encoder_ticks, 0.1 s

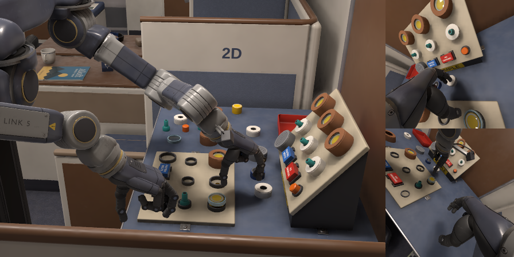R joints 94 103 -110 136 63 -34 35, 341 -250 131, 0 0 -100, 94 34 0, 68, tips 15 5 124, 24 88 126, 6 88 126, -10 40 66, -22 39 59. L joints -3 56 -63 76 12 -101 83, 539 -21 73, -1 0 -100, -90 -43 1, 75, tips 15 -2 124, 24 -92 125, 6 -91 125, -10 -40 63, -21 -39 59. Torso joints 619. Base. Camera 489 -989 699, -6 89 -46, 100 7 0
3119,3224,800,3595,2767,1667,2449,68,15,5,124,24,88,126,6,88,126,-10,40,66,-22,39,59,2011,2681,1332,2908,2180,899,2991,75,15,-2,124,24,-92,125,6,-91,125,-10,-40,63,-21,-39,59,619,0,0,2048

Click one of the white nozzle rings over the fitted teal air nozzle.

3120,3224,799,3595,2768,1667,2448,68,15,5,124,23,88,125,6,89,126,-10,40,66,-21,39,60,1977,2697,1362,2842,2165,871,3055,74,15,-2,124,24,-91,125,6,-91,125,-10,-40,65,-21,-39,60,619,0,0,2048
